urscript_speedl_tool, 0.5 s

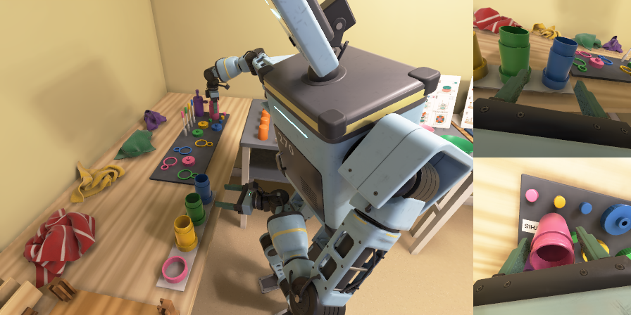R -133 639 1310, 0 100 1, 27 1 -96, 78. L -45 643 598, -93 17 32, 32 0 95, 80. Base. Camera 718, 0 61 79, 100 -1 0

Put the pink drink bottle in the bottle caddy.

speedl(in_tool([-0.001, 0.001, -0.001, 0.00, 0.00, 0.00]), a=5) # right
rq_move(135) # right
speedl(in_tool([0.000, 0.000, 0.000, 0.00, 0.00, 0.00]), a=5) # left
rq_move(70) # left
set_base([0.000, 0.000, 0.000])
